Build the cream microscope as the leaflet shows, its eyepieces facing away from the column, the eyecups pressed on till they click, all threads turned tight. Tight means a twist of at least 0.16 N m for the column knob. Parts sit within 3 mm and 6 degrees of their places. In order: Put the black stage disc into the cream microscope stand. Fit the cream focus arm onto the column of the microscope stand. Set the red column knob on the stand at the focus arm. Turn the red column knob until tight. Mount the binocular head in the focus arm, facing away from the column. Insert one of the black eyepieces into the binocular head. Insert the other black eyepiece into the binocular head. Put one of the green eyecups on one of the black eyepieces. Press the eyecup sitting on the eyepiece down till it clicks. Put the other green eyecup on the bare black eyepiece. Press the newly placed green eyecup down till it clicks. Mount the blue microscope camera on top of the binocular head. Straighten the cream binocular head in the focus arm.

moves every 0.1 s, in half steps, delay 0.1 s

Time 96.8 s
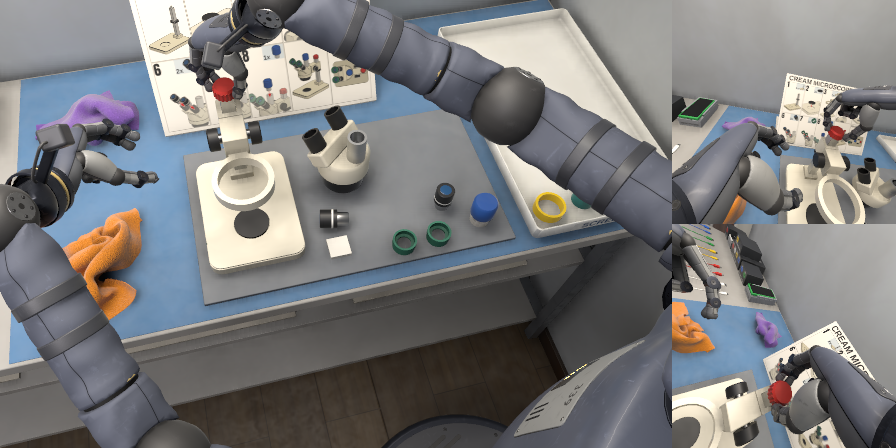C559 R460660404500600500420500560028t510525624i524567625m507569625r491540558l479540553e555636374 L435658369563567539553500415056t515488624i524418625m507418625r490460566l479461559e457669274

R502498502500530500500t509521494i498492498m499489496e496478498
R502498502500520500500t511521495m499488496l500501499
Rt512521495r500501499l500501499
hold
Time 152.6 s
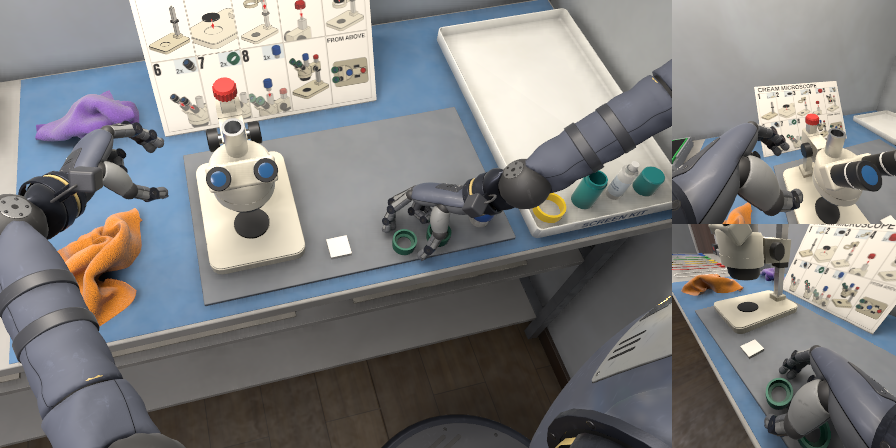C559 R533713370464587466431500572059t515510625i523583626m506584625r490540566l478539560e628622384 L441661367557575534525524406056t515489624i524418626m506417626r490460566l479461560e462632263

Rt500504500i500496500m500496500
Rt500511500i500488500m500488500
R500502500t500512500
Rt500511500i500488500m500488500
Rt500510500i500494500m500488500
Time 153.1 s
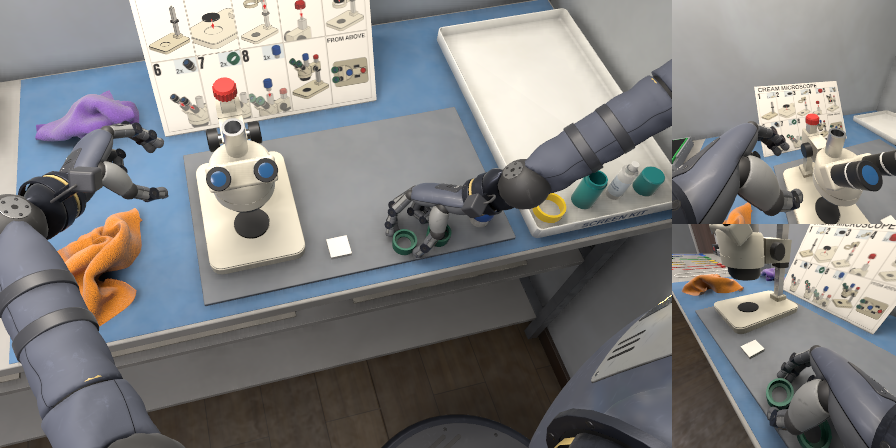C559 R533713370464587466431500572037t515520625i524572626m506574626r490540566l478539560e628622384 L440661367557575534525524406056t515489624i524418626m506417626r490460566l479461560e462632263

Rt500501499i500498499m500499499
Rt501509497i499495498m499498498r500500498l501501498
Rt502516496i499492498m499495497r500500497
R500500500r500500497l501501497
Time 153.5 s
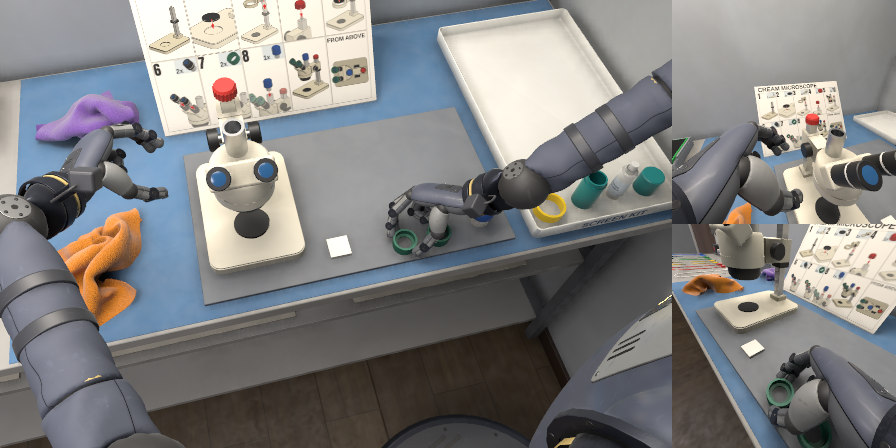C559 R533713370464587466431500572035t515522624i524571625m506572625r490540564l479540558e628622384 L440661367557575534525524406056t515489624i524418626m506417626r490460566l479461560e462632263

R500496500t502515497i499491498m500493498r500500497
R500490500t501516497i499490498m500492498r500500497l500500498
R498474500t501510498i499493498m500496499r500500497l500500498
R492456495504498500500r500500497l500500498e496468518
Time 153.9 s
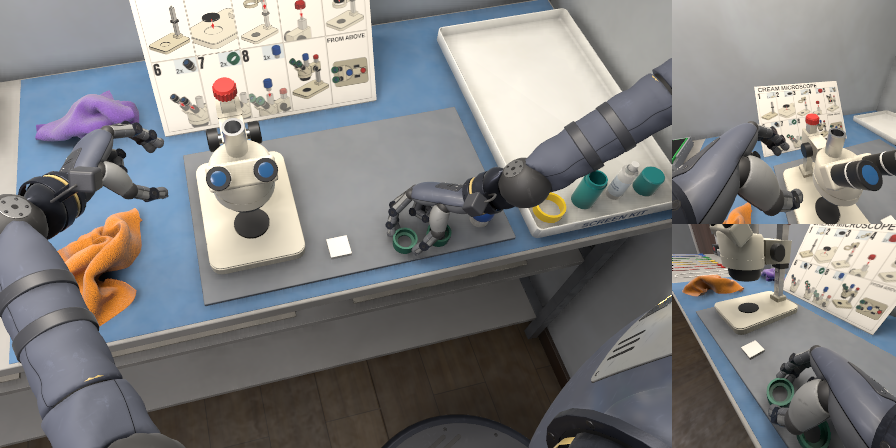C559 R533710370464587466431500572034t515522624i524571625m506572625r490540561l479540555e628620385 L441661368557575534525524406056t515489624i524418626m506417626r490460566l479461560e462632263

R481438488510494501500r500501497l500501498e486458523
R468424480514490499500i499494499r500501497l500501498
R457416473520488500500t501513497i499493499m500495499l500501498
R449414468524486501500t501511498i499494499m500496499r500501498l500501498
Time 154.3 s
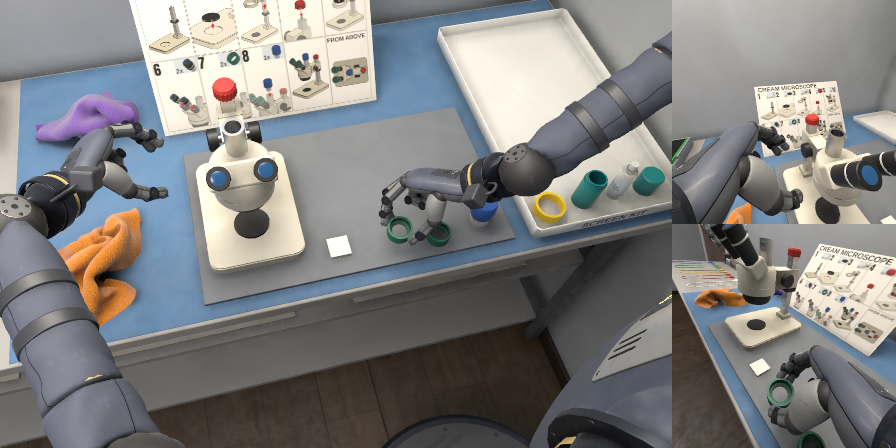C559 R526695366466590473426492567035t515522624i524571625m506572625r490541557l478541552e623611390 L441661367557575534525524406056t515489624i524418626m506417626r490460566l479461560e462632263

R447412466526484501500i499493499e446458520
R445412466526484501500r500501499e436456517
R445412466526484501500r500502499e436456513
R447412466526484501500e435452509
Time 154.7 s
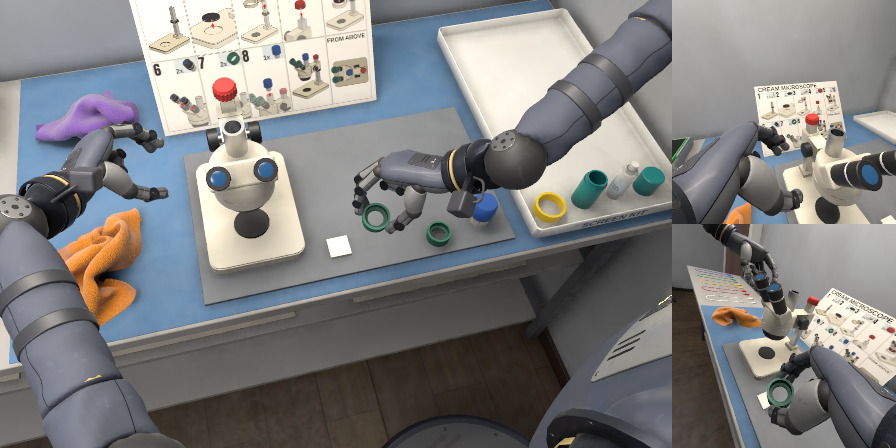C559 R515676360468594488419480555035t515522624i524571625m506572625r490542556l478542551e611602394 L440661367557575534525524406056t515489624i524418626m506417626r490460566l479461560e462632263

R447414468526484501500e429448505
R443416472524484503500e428448498
R434424479522486502500e428448494
R427430488520488502500e427446488
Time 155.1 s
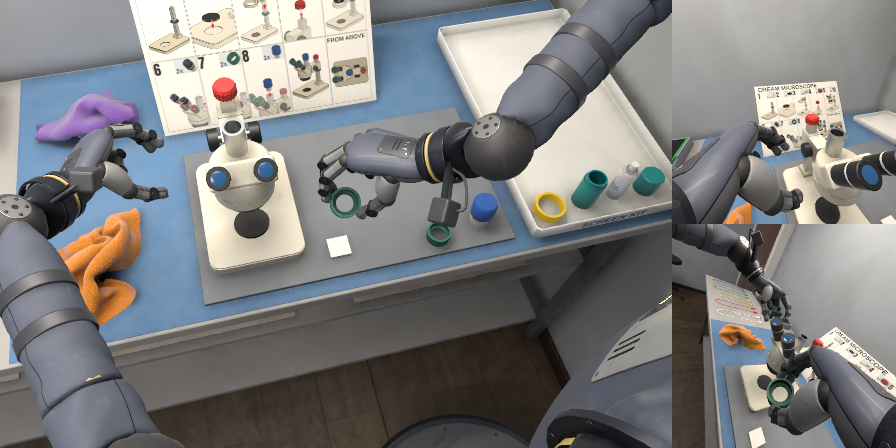C559 R502658354468595501414470541035t515522624i524571625m506572625r490543556l478542551e595590394 L441661367557575534525524406056t515489624i524418626m506417626r490460566l479461560e462632263

R420442499518490500500
R417452505516490500500
R428468512512492501500
R448488517508494501500t501512498e467488486
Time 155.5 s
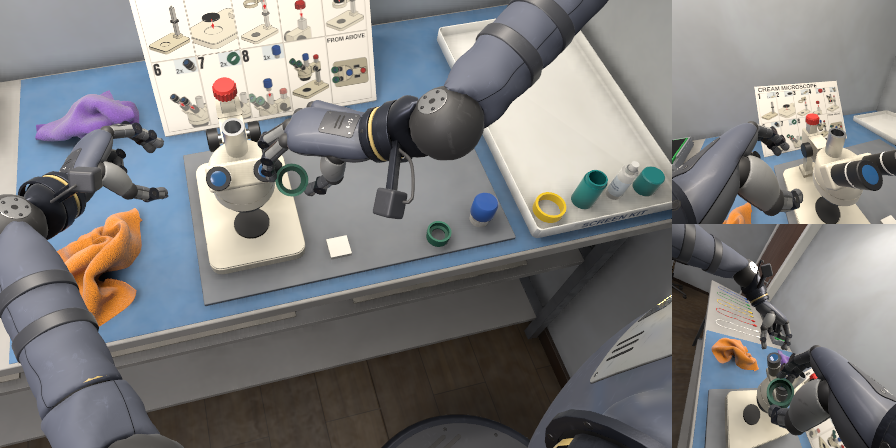C559 R485648356467594510411466531035t515522624i524571625m506572625r490543556l478542551e582582391 L440661367557575534525524406056t515489624i524418626m506417626r490460566l479461560e462632263

R472504517t501511498e485496494
R488510515502500502500e494502497
R497508508502500502500e498508500
hold
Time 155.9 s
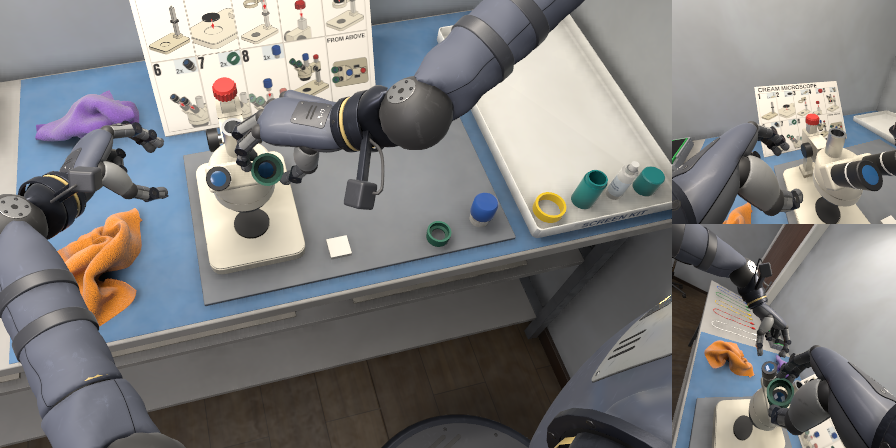C559 R481649359467594512411465529035t515522624i524571625m506572625r490543556l478542551e580582390 L441662367557575534525523406056t515489624i524418626m506417626r490460566l479461560e462632263

hold
hold
R500502502
R500504504
R500506504498500500500
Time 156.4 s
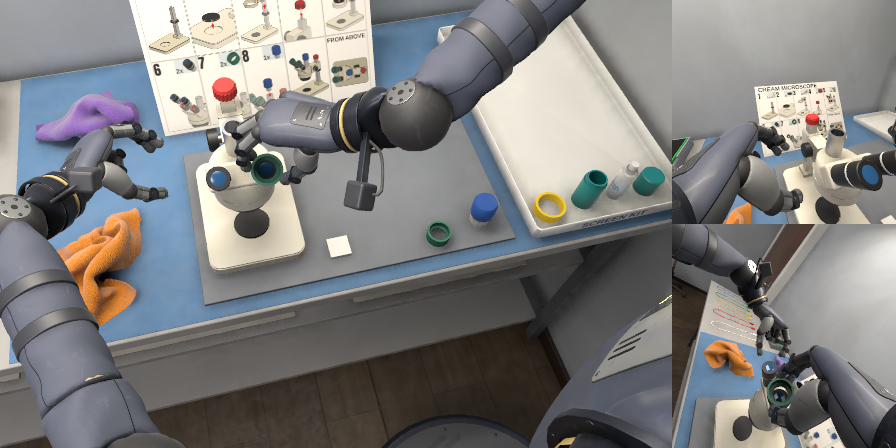C559 R480649359467593512411464529035t515522624i524571625m506572625r490543556l478542551e580582390 L440661367557575534525524406056t515489624i524418626m506417626r490460566l479461560e462632263

R497508506
R497508506
R500506504
R500506504
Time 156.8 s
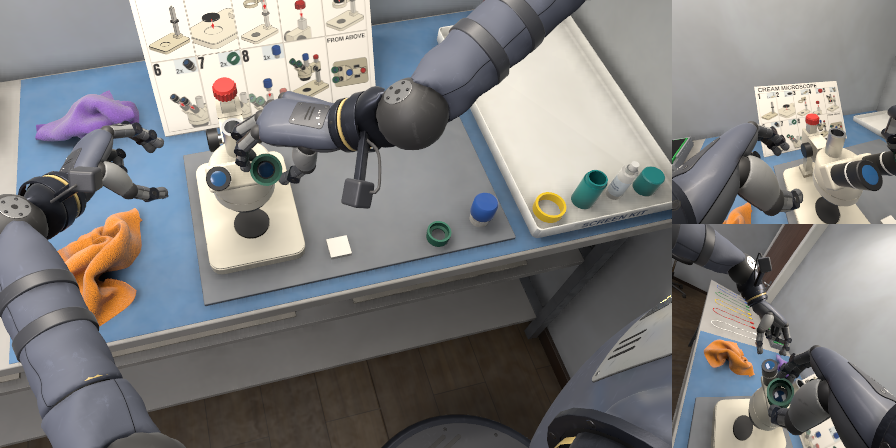C559 R480651360467594511411465529035t515522624i524571625m506572625r490543556l478542551e580583390 L440661367557575534525524406056t515489624i524418626m506417626r490460566l479461560e462632263

R500506504
R500506504
R500504502
R500502502
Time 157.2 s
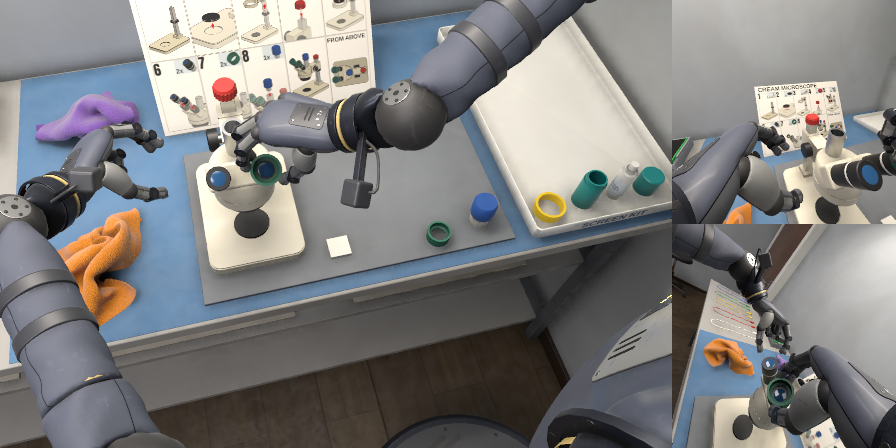C559 R480652361467594511411465529035t515522624i524571625m506572625r490543556l478542551e580584390 L441661367557575534525524406056t515489624i524418626m506417626r490460566l479461560e462632263

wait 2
Rt501505499i500496499m500498499
Rt499500500i500499500m500499500
Rt500499500i500502500m500502500
Rt500498500i500503500m500503500
Rt500497500i500504500m500504500
Rt500494500i500506500m500505500r500499502l500499501
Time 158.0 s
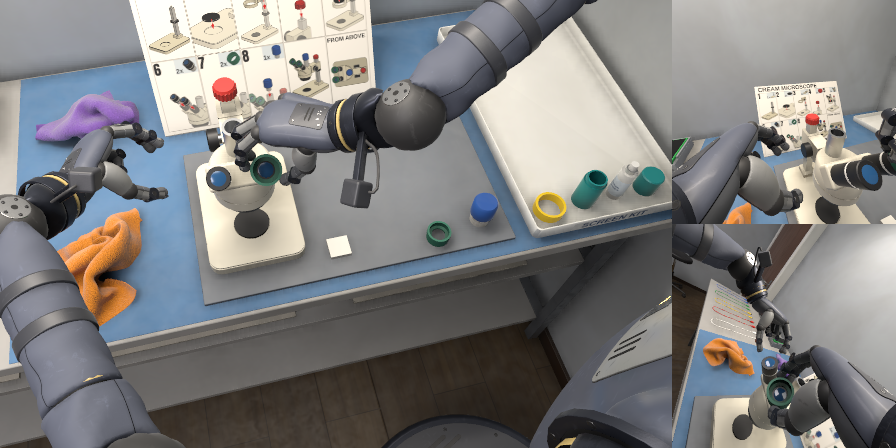C559 R480652361467594511411465529039t515519624i524574625m506574625r490543556l478542551e580584390 L440661367557575534525524406056t515489624i524418626m506417626r490460566l479461560e462632263

Rt500495500r500496504l501498505
Rt500497500m500503500r500499505l500499503
Rr500499503l501498503
Rr500501504l501498503
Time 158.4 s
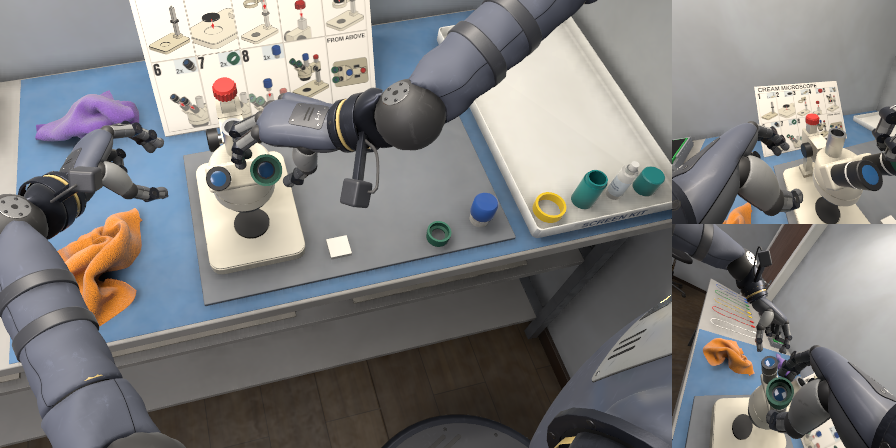C559 R480652361467594511411465529049t515514624i524579625m506579625r490541560l478540555e580584390 L440661367557575534525524406056t515489624i524418626m506417626r490460566l479461560e462632263

R500498498
R503492494r499501503l500500502
R503488490504502498500r500500502l500500501
R501488488511502495500l500500501
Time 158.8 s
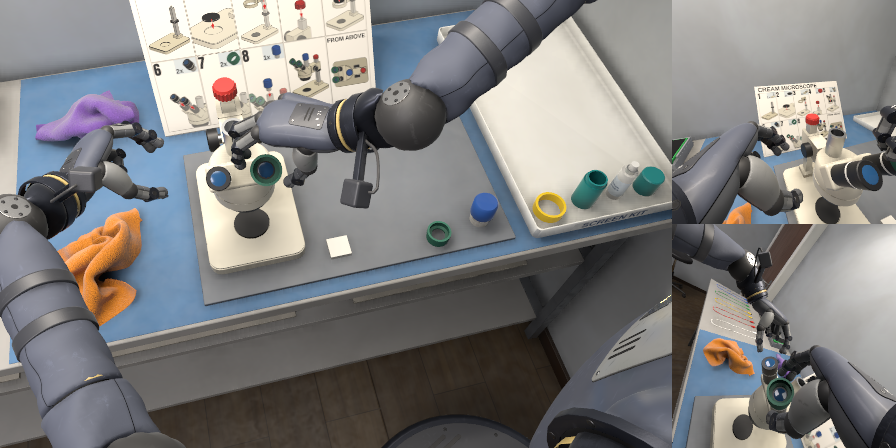C559 R480651360467594512411465529050t515514624i524579625m506579625r490542564l479538558e580583390 L440661368557575534525524406056t515489624i524418626m506417626r490460566l479461560e462632263

R501490488519502492500r500499501l500500501
R499492490527504489500r500499501e456470477
R499496490532506487500r500499501l500501501e452476475
R499496490534506487500e456494475
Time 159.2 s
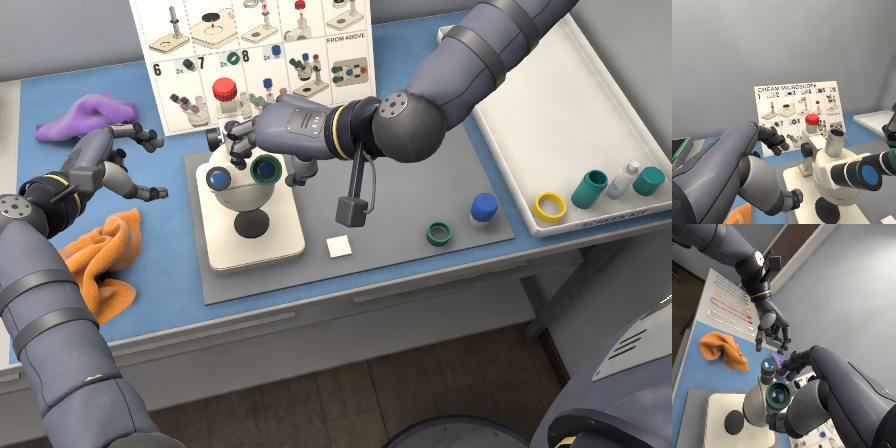C559 R480649359473592527409466526050t515514624i524579625m506579625r490540565l478538559e571578385 L441661367557575534525524406056t515489624i524418626m506417626r490460566l479461560e462632263

R499498492534504487500r500500501e460504476
R499498492534504487500e455508469
R499496494531504489500e463514474
R499500492523504490500
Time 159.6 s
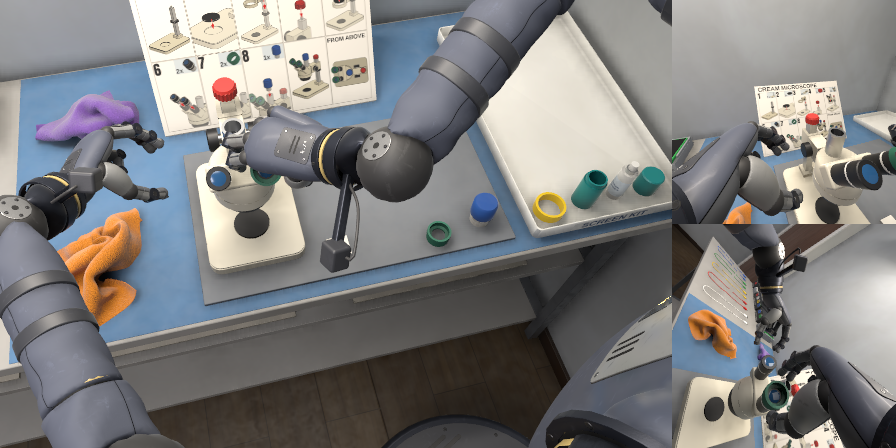C559 R480648358483585550407469521050t515514624i524579625m506579625r490540566l478539560e563580380 L441661367557575534525523406056t515489624i524418626m506417626r490460566l479461560e462632263

R500502496515502494500e481512486
hold
R502498500502500500500
hold
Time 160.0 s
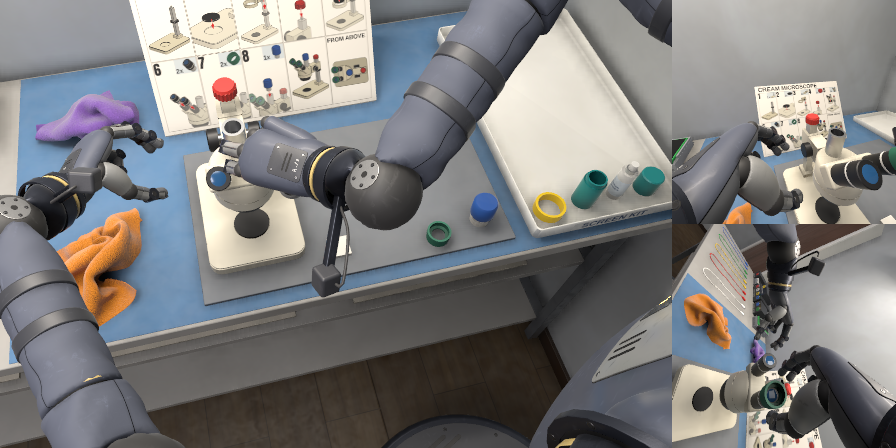C559 R480648357487580558406471519050t515514624i524579625m506579625r490540566l478539560e560582378 L440661367557575534525524406056t515489624i524418626m506417626r490460566l479461560e462631263

hold
hold
Rt500504500i500496500m500496500
Rt500512500i500488500m500489500
R500500500t500512500m500489500
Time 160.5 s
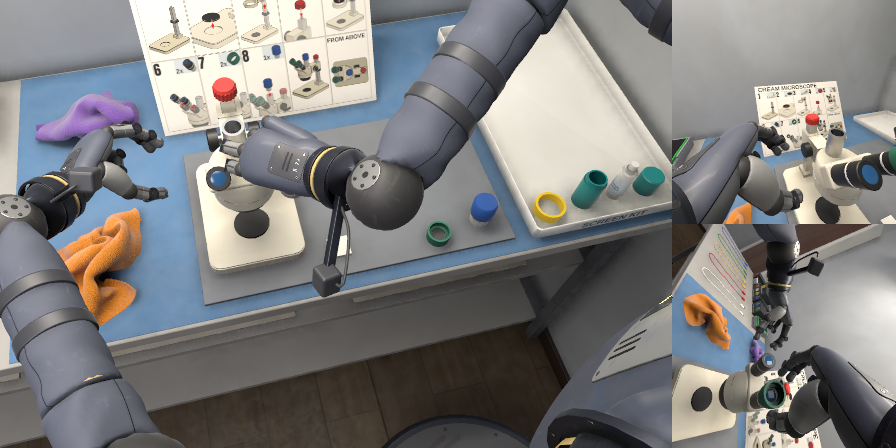C559 R481648357487580558406471519041t515518624i524574626m506575625r490540566l478539560e560582378 L440661367557575534525524406056t515489624i524418626m506417626r490460566l479461560e462631263

Rt500505500i499498500m500498500r500500499
Rt502517496i499492498m500493498r500500498l501500498
Rt500501500i500498500m500499500r499500500l501500500
Rt501514496i499491498m500492498r500500499l500500499
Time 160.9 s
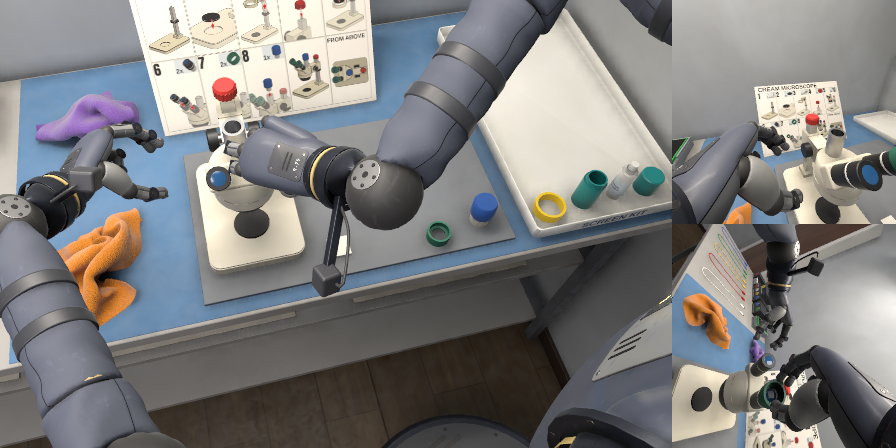C559 R480648357487580558406471519018t516533623i523565625m506566624r490540565l479539559e560582378 L440661367557575534525524406056t515489624i524418626m506417626r490460566l479461560e462631263

Rt499494502i500502501m500500501r500500501l500500501
hold
R500504502i501504501
R498508504
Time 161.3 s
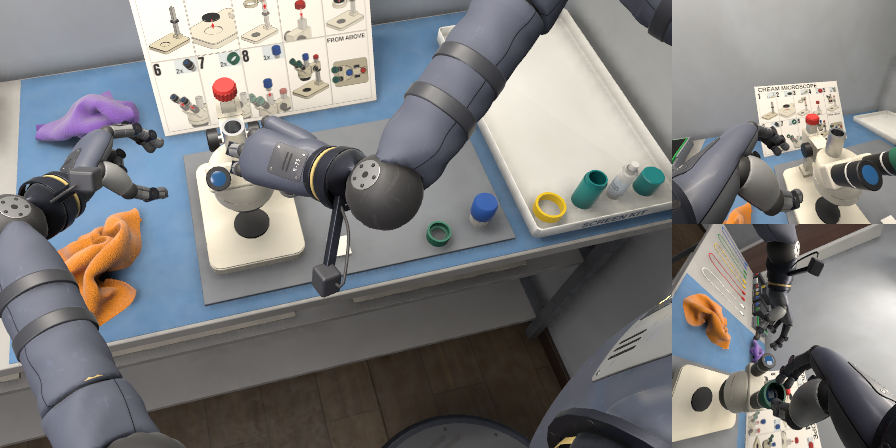C559 R480648357487580558406471519023t515528624i523566625m506566625r490540566l479539559e560582378 L440661367557575534525524406056t515489624i524418626m506417626r490460566l479461560e462631263

R497510506500498498500
R497512508500500498500
R494520515498502498500m500501501
R494530521496504496500m500502502
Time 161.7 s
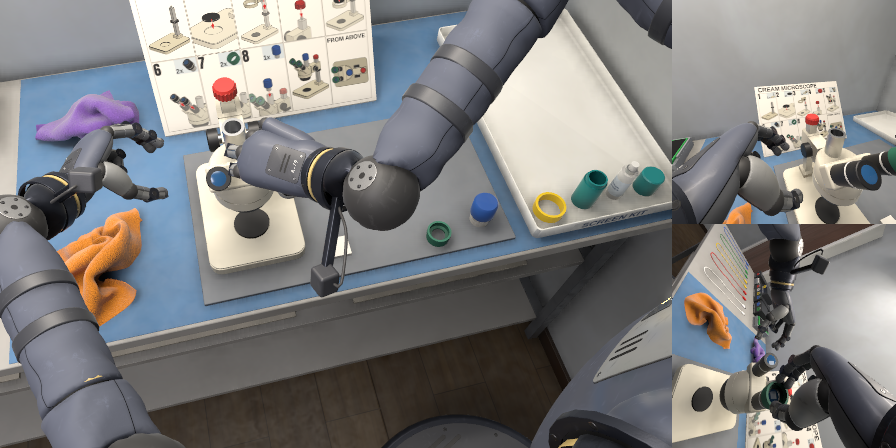C559 R479650358487580559406471519024t514526625i524566625m506564623r490540566l479539559e560583378 L441661367557575534525524406056t515489624i524418626m506417626r490460566l479461560e462631263

R493536527497504494500
R493542531497504492500m501505503
R495542532t503503499m501506504
R497540528m502508505
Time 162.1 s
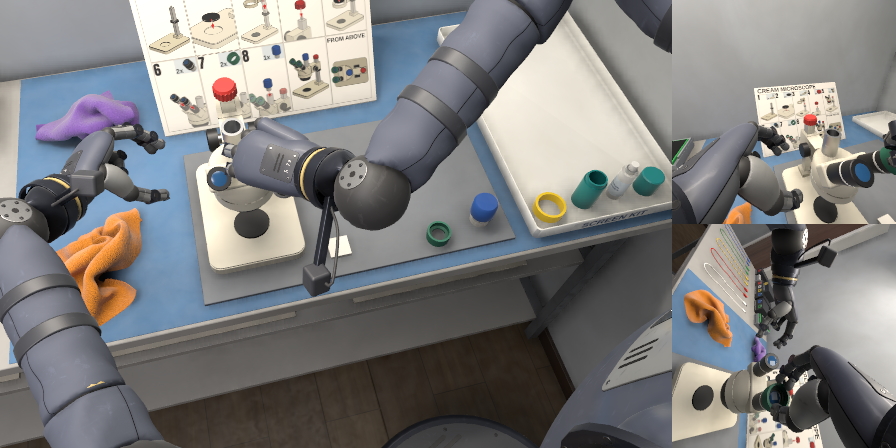C559 R479650359490580559406473520025t513524624i524567625m505562621r490540566l479539559e559584377 L441660366557575534525524406056t515489624i524418626m506417626r490460566l479461560e462631263

R500530520496500500500t503505499m501508505e506506505
R505518513498498502500t503513498i499495499m501502503r500500499l500500499e506500505
R505510507498498502500t503510499i499496499m500502503r500500497l500500498
R506502503498498502500t502507499
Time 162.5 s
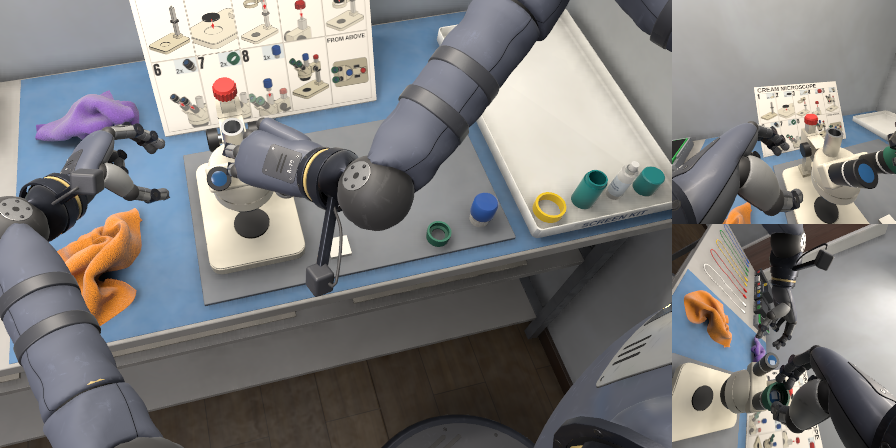C559 R479650358488580559406472519023t514527624i524566625m506564622r490540565l478539558e560583378 L441661367557575534525524406056t515489624i524418626m506417626r490460566l479461560e462632263

R504500500t502507499l501500498
R502498498500500500500t502508498i500497499r500501498
R502498500500500500500t502508498i500497499m500498500r500501498l500501498
Rt501508498i500496499r500501497l500501498
